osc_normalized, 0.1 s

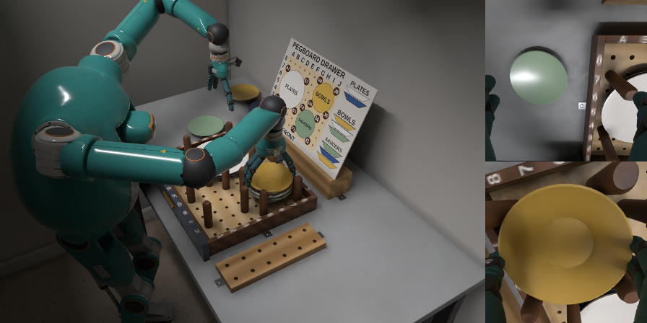R 532 -40 104, -2 -1 -100, -94 -33 2, 126, tips 0 -76 145, 12 73 146, -12 73 145. L 367 326 164, 0 1 -100, 47 -88 -1, 126, tips 0 83 141, 12 -82 142, -12 -82 142. Base. Camera 486 -1063 974, -3 78 -62, 100 2 -2

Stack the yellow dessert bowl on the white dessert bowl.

[0.001, -0.001, -0.009, 0.000, 0.000, 0.000, -0.85, 0.000, 0.000, 0.000, 0.000, 0.000, 0.000, 0.000, 0.000, 0.000, 0.000, 0.000, 0.000, 0.000, 0.000, 0.000, -1.00, 0.000, 0.000, 0.000, 0.000, 0.000, 0.000, 0.000, 0.000, 0.000, 0.000, 0.000, 0.000]
